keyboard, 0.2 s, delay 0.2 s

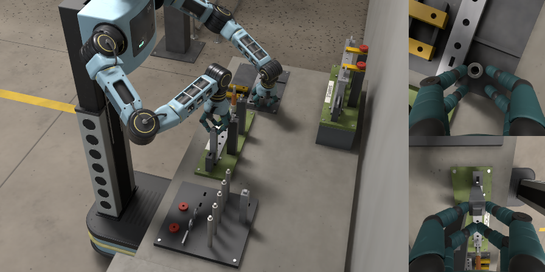R 42 1154 1292, -2 100 0, -95 -2 31, 17, tips 18 -16 129, 19 17 130, -19 5 126, -19 -5 126. L 251 1299 1623, -2 94 35, 100 1 5, 26, tips 18 21 131, 19 -21 131, -19 -22 131, -19 21 131. Base. Camera 1319, 0 68 73, 100 0 0

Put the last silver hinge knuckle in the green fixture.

R> d1 f4 x15 L> x25 thumb 0 -24 -14 index 0 32 -24 middle 0 33 -24 ring 0 -33 -24
